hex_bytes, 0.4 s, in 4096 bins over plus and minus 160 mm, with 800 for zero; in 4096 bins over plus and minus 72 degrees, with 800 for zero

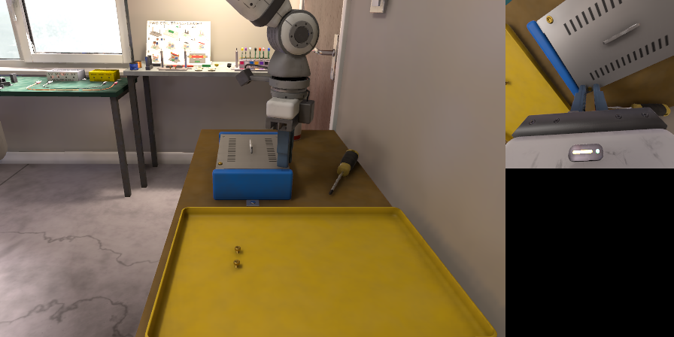R 65 260 621, 0 100 0, 34 0 94, 14. Camera 332, 1 41 91, 100 -2 0

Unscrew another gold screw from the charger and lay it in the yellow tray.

7FE8057FF7FD7FFD48DF7
